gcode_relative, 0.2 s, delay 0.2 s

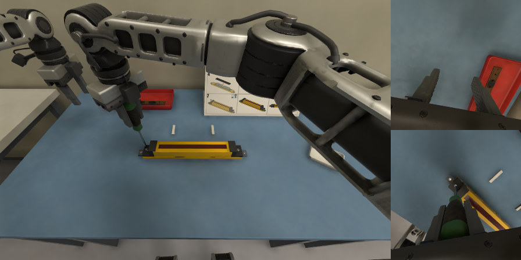R 419 153 179, 0 -1 -100, 81 -59 1, 29. L 570 377 151, 1 0 -100, 100 -5 1, 57. Base. Head -2 49. Camera 118 -3 465, 66 -3 -75, -4 -100 0

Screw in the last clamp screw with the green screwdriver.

T1 G91 G1 X0.1 Y0.0 Z-2.9 A0.2 B0.0 C-1.0 S19.2
